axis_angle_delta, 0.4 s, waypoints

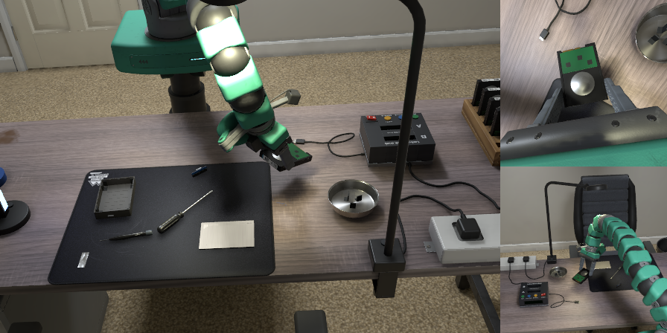R 633 282 86, -30 26 -92, 77 64 -7, 69. Camera 1578 265 804, -78 -4 -62, 0 100 -6

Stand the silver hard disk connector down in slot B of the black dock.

position: -0.3 -1.2 0.7; rotation: -0.87 -0.37 -0.33 17.4; gripper: 5.9
